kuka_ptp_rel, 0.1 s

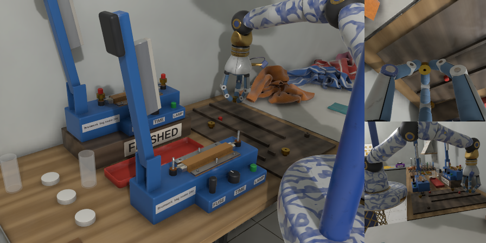R joints 7 60 50 68 -44 70 -115, 616 185 64, 0 1 -100, -92 40 0, 17, tips 0 -17 146, 14 8 147, -14 8 146. Torso joints 470. Base. Camera -540 471 528, 90 -8 -43, -8 -100 3

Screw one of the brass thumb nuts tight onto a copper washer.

PTP_REL {A1 1.35, A2 -3.21, A3 1.08, A4 6.30, A5 0.56, A6 -2.10, A7 3.04}
GRIP(1.8)
SET_index({index_x -1.0, index_y -1.0, index_z -1.0})
SET_torso({t1 0.9})
